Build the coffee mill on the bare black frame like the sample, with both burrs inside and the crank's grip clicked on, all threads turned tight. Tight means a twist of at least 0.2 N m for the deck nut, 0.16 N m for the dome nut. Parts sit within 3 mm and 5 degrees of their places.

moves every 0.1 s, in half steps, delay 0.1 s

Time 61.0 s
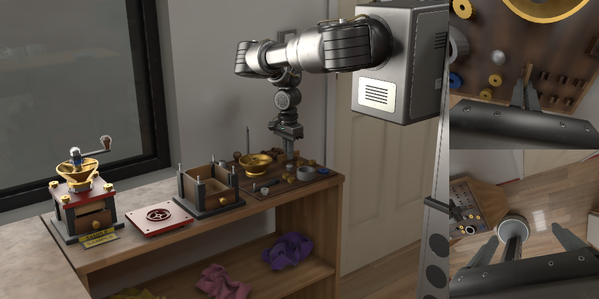C520 R632582689500600500585500553110e693503686 L548666659500600500447500585005e517569615

hold
L499484497
L497464496
L490440485
L477424470e456446477
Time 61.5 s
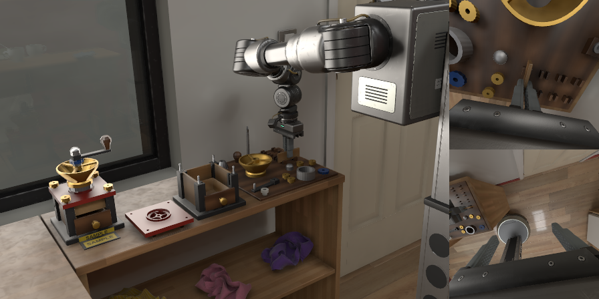C520 R632582690500600500585500553110e693503686 L548663659500600500447500585005e516567614

L464422452e443428466
L456430438e438426454
L447452425
L439470418
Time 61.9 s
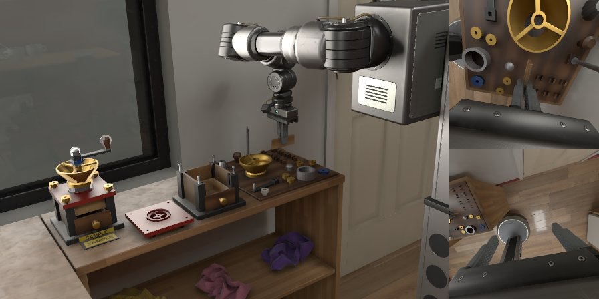C520 R632582689500600500585500553110e693503686 L541647650500600501447499585005e504554607

L436482415
Re500500500 L438482416e438478420
L438480416e445462419
L441480415e452460419
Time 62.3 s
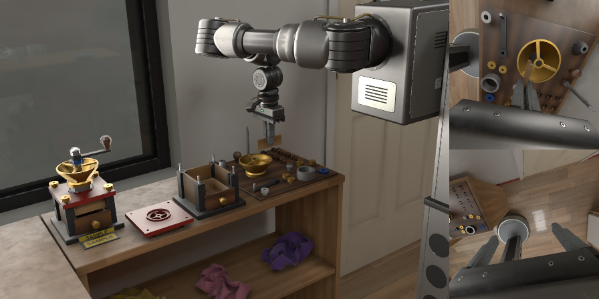C520 R632582689500600500585500553110e693503686 L528642632500600501447500585005e490549591

L441480415
L438480416
L437482417500502500500
L436482415
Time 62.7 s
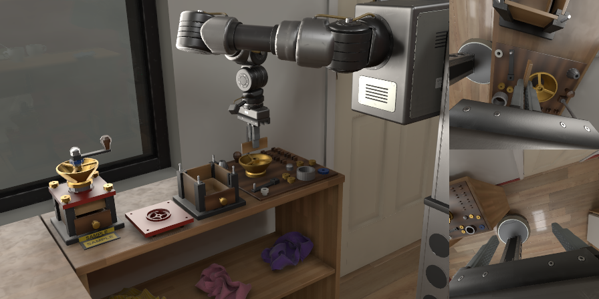C520 R633582689500600500585500553110e693502686 L515637614500600500447500585005e480543572

L438480416
L438480416e483488390
L438480416
L440482416
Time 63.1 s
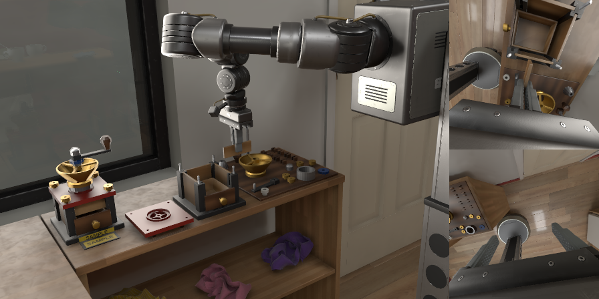C520 R632582689500600500585500553110e693503686 L501633596500600501447500585005e474541547

L439486418
L443496423
L464526452
L487554482
